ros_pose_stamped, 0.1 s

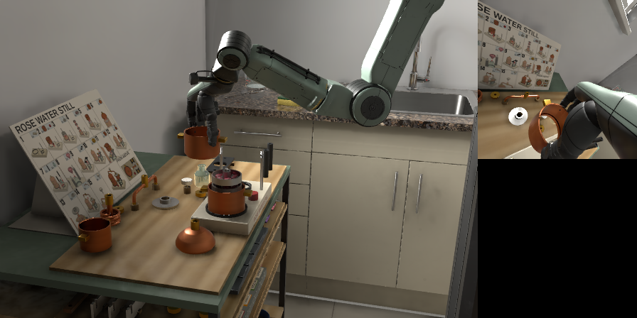R 607 95 1073, 2 -2 -100, 70 -72 3, 57, tips 18 4 149, 19 107 150, 8 54 75, -14 52 67. Base. Camera 173 1445 1504, 23 -91 -33, -97 -24 1
pose: {position: {x: 0.6068, y: 0.0948, z: 1.0727}, orientation: {x: 0.927, y: 0.376, z: 0.007, w: 0.012}}
gripper: {position: 0.0574}
thumb: {thumb_x: 0.0180, thumb_y: 0.0043, thumb_z: 0.1488}
index: {index_x: 0.0190, index_y: 0.1072, index_z: 0.1500}
middle: {middle_x: 0.0084, middle_y: 0.0544, middle_z: 0.0753}
ring: {ring_x: -0.0135, ring_y: 0.0521, ring_z: 0.0669}
base: {forward: 0.0000, left: 0.0000, turn_left: 0.000}

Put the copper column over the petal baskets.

pose: {position: {x: 0.5687, y: 0.1283, z: 1.0816}, orientation: {x: 0.927, y: 0.376, z: 0.003, w: 0.009}}
gripper: {position: 0.0425}
thumb: {thumb_x: 0.0210, thumb_y: 0.0443, thumb_z: 0.1448}
index: {index_x: 0.0229, index_y: 0.0678, index_z: 0.1452}
middle: {middle_x: 0.0084, middle_y: 0.0545, middle_z: 0.0752}
ring: {ring_x: -0.0135, ring_y: 0.0522, ring_z: 0.0668}
